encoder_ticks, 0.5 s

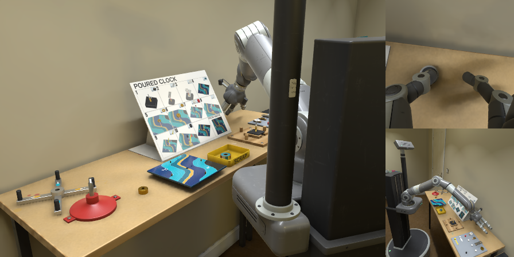R joints -6 53 -30 69 48 54 -8, 877 -74 899, 52 21 -83, 56 -81 15, 47, tips 0 -36 176, 30 125 157, 0 34 178, -30 125 157. Torso joints 672. Base. Camera -595 473 1315, 92 -24 -30, -26 -97 -2
1985,2653,1704,2829,2589,2658,1958,47,0,-36,176,30,125,157,0,34,178,-30,125,157,672,0,0,2048

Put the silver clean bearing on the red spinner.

2011,2630,1704,2857,2527,2708,1889,49,0,-38,176,30,125,156,0,34,178,-30,125,157,672,0,0,2048
